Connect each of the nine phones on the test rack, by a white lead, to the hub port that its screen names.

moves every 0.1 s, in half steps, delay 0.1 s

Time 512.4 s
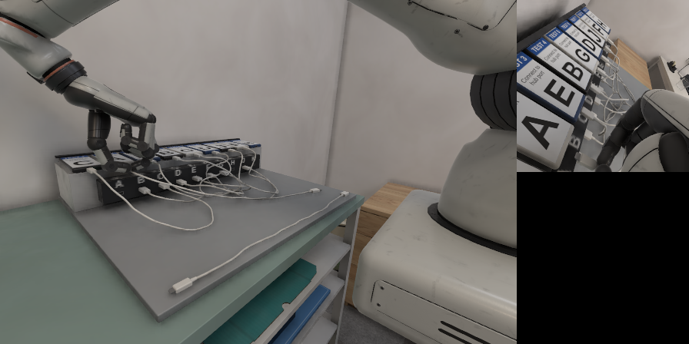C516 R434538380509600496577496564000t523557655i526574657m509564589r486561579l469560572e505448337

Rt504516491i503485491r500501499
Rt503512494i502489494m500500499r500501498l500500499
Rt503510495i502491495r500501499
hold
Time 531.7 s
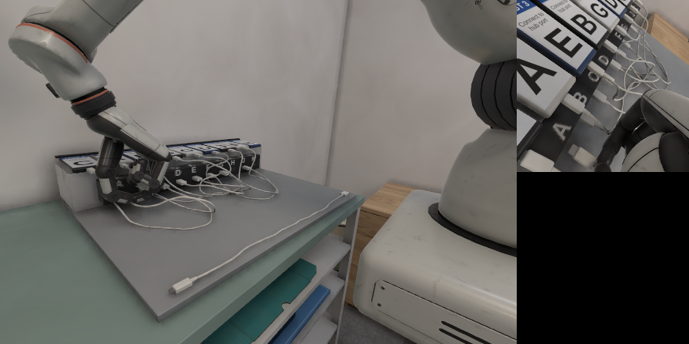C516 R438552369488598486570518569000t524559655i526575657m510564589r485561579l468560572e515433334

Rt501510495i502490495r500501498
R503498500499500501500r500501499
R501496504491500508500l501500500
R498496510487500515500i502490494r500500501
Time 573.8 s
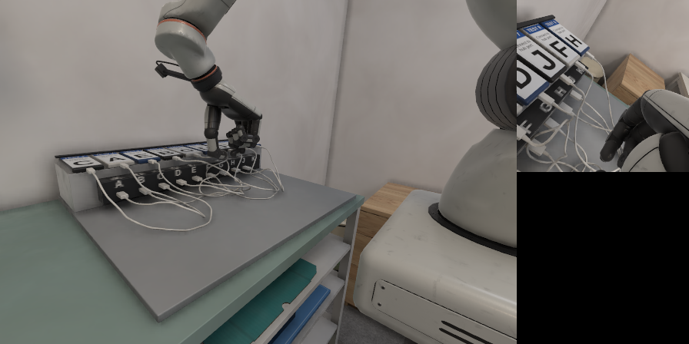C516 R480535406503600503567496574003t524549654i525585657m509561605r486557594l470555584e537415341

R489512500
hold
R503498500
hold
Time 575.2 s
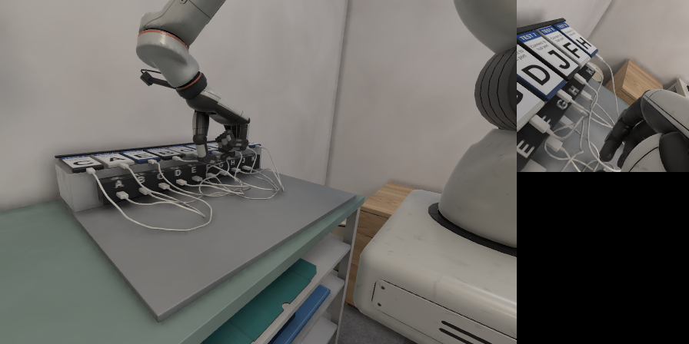C516 R478538405505600503566495575003t524549654i525585657m509562605r486557594l470555584e535417341

R499496455
R497494429
R494496415
R489496412
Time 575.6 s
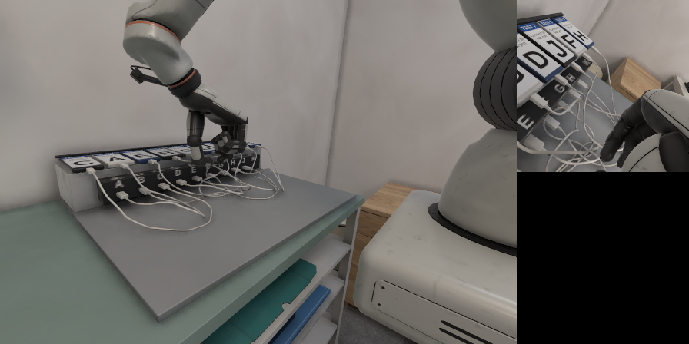C516 R476537392504600504566494575003t524549654i525585657m509562605r486557594l470555584e536415336

R476498424
R454504448
R430510469
R413516486
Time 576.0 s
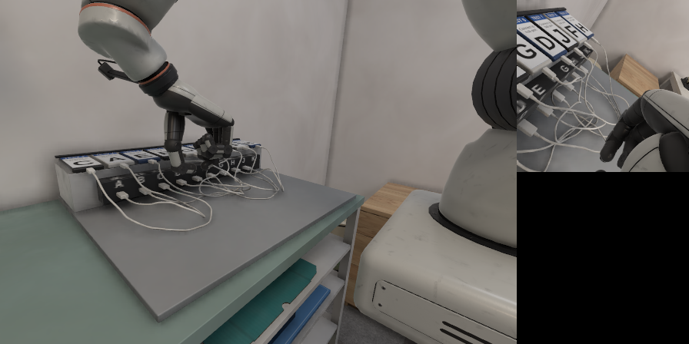C516 R466538379505600504566494575003t524549654i525585657m509562605r486557594l470555584e529418332

R410522497
R418528500
R436530499
R459528500
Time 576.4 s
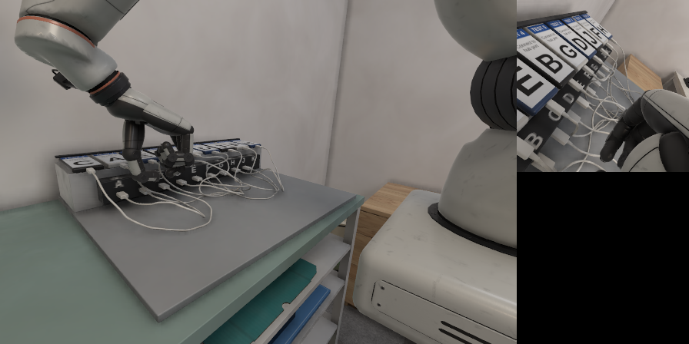C516 R449543378506600503567494574003t524549654i525585657m509562605r486557594l470555584e516431333

R480518502
R496506501
hold
Ri501500500
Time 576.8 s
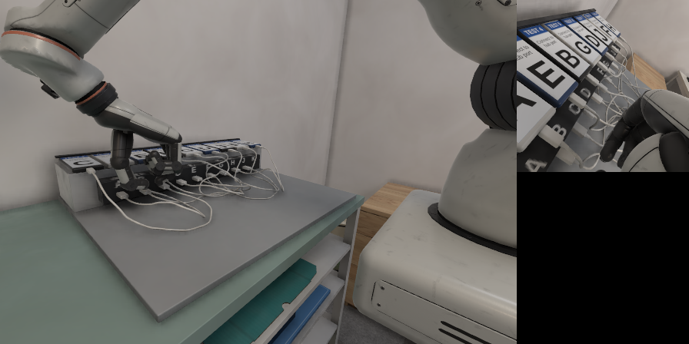C516 R446546378505600503566494575003t524549654i525585657m509562605r486557594l470555584e514433333

R501498501
R498502504
R495508510i499500499
R491514514
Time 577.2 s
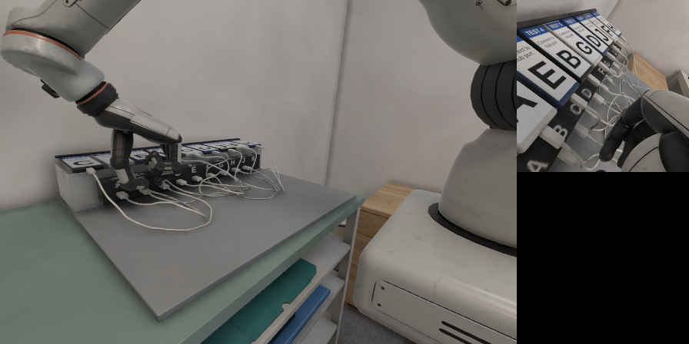C516 R445547379505600503566495575003t524549654i526585657m509562605r486557594l470555584e513434333

R488520517i499500500
R490524512
R496520507
R500514503
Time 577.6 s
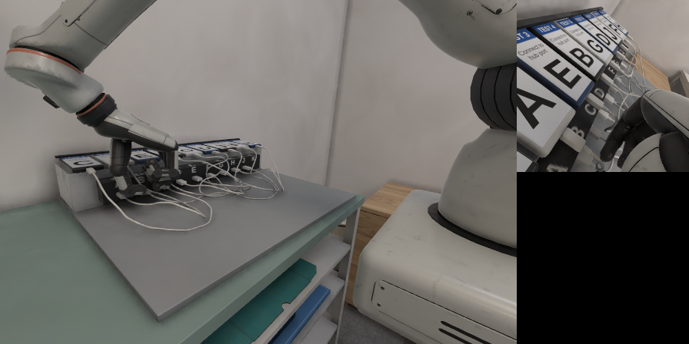C516 R443552382505600503566495575003t524549654i525585657m509562605r486557594l470555584e510439335

R501510501
R503506500
R503502500
hold
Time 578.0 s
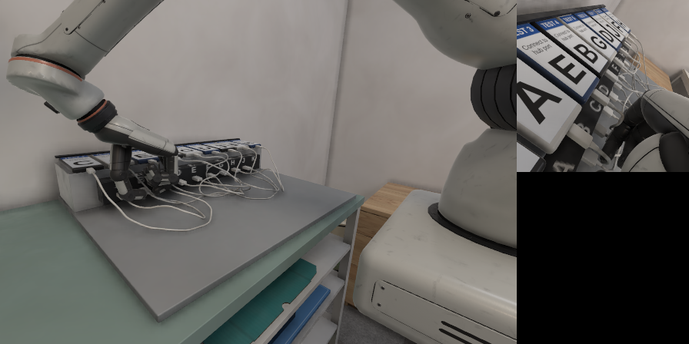C516 R442554382504600503566495575003t524549654i525585657m509562605r486557594l470555584e509440335

Ri500499500
Rt500505500i501495500
hold
Ri501495500
Rt500504500i500494500
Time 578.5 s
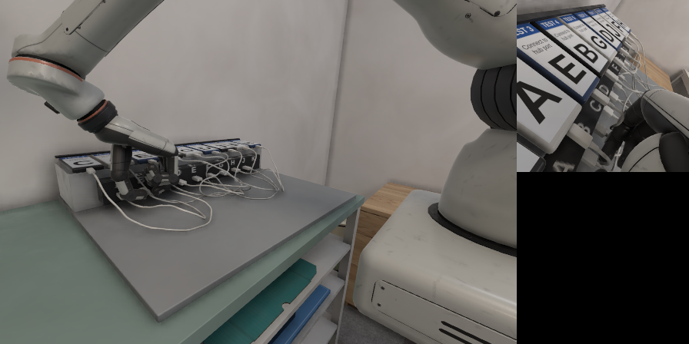C516 R442554382504600503566495575000t524552655i526582657m509562605r486557594l470555584e509439335

hold
Rt500503500i500494499
Rt500499499i501493498
Ri501493498
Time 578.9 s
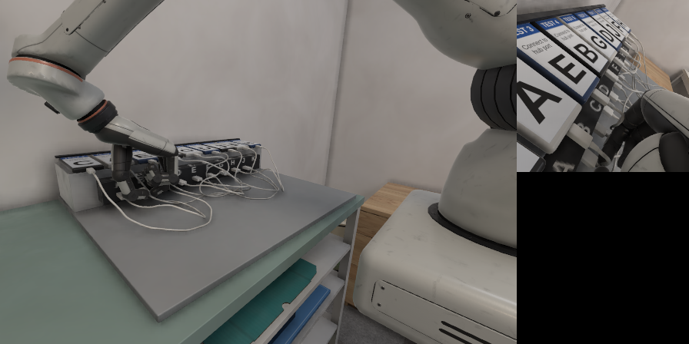C516 R442554382504600503566495575000t524554655i526579658m509561605r486557594l470555584e509439335

Rt500503498i501495497r500500499
Rt500505498i501495496m500500498r500501497l500501498
Rm500500496r500500496l500501497
Rm500500496r500500496l501501497
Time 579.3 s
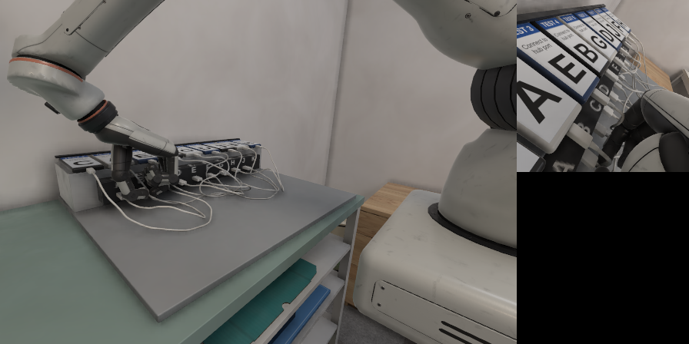C516 R442554382504600503566495575000t524554654i526577657m509562603r486557592l470556583e509440335

Rm500500496r500501496l501501497
Ri501496498m500501497
Rl500500498
hold
